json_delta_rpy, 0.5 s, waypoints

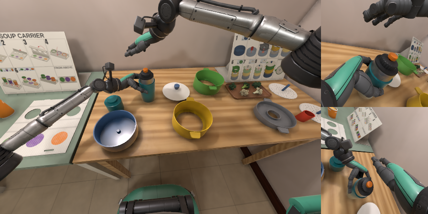R 608 20 210, 3 2 -100, 70 71 3, 31, tips 63 98 78, 27 140 100, 5 148 107, -18 134 107, -41 107 98. L 612 24 90, -9 -88 -46, -99 11 0, 72, tips 14 -3 124, 24 -90 126, 7 -90 126, -10 -43 56, -22 -42 51. Base. Head -5 39. Camera 170 -7 447, 64 -6 -77, -8 -100 2

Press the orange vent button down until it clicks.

{"right": {"position": {"x": 3.3, "y": 2.3, "z": -10.6}, "rotation": {"roll": 0.8, "pitch": -3.5, "yaw": -4.0}, "grip": 0.31, "thumb": {"thumb_x": -7.5, "thumb_y": 5.6, "thumb_z": -2.2}, "index": {"index_x": -0.1, "index_y": 2.3, "index_z": -2.4}, "middle": {"middle_x": -0.6, "middle_y": 5.4, "middle_z": -5.3}, "ring": {"ring_x": 0.0, "ring_y": 10.0, "ring_z": -10.0}, "little": {"little_x": 0.5, "little_y": 15.8, "little_z": -13.6}}, "left": {"position": {"x": -0.1, "y": 0.1, "z": 0.6}, "grip": 0.60, "thumb": {"thumb_x": 4.0, "thumb_y": -38.0, "thumb_z": -5.0}, "index": {"index_x": -1.2, "index_y": 19.9, "index_z": -0.9}, "middle": {"middle_x": -0.3, "middle_y": 18.1, "middle_z": -2.9}, "ring": {"ring_x": -0.1, "ring_y": -0.1, "ring_z": -0.4}, "little": {"little_x": 0.4, "little_y": 0.0, "little_z": 0.1}}}
